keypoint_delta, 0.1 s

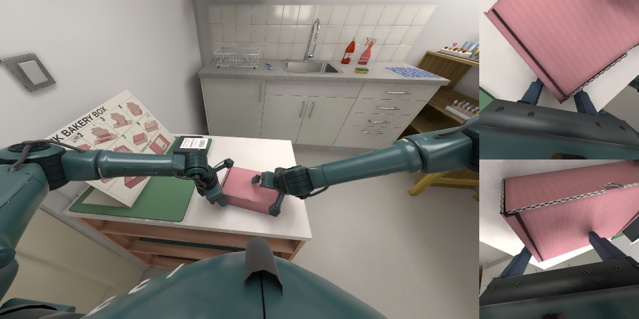R 109 466 363, -15 80 58, -97 -23 7, 110. L -70 507 338, 22 96 18, 39 8 -92, 56. Base. Head 6 43. Camera 534, 0 69 73, 100 0 0

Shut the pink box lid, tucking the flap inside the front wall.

R500504500498500498506504498 L500500500 B500500500
